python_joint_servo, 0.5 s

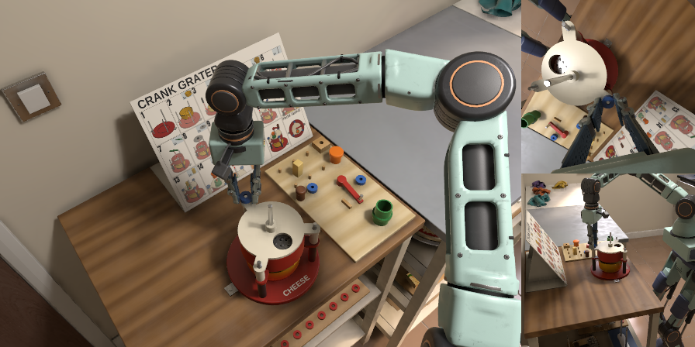R joints 49 58 81 97 -59 79 -99, 531 -2 165, -1 -1 -100, 62 78 -1, 26. Torso joints 395. Base. Camera 48 268 889, 54 -35 -77, -59 -81 -5
arm.servo_j([0.859, 1.015, 1.419, 1.696, -1.026, 1.387, -1.734])
arm.gripper.move(0.026)
torso.move(0.395)
base.move(0.000, 0.000, 0.000)

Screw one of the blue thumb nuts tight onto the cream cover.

arm.servo_j([0.817, 0.878, 1.265, 1.699, -0.887, 1.267, -0.784])
arm.gripper.move(0.018)
torso.move(0.396)
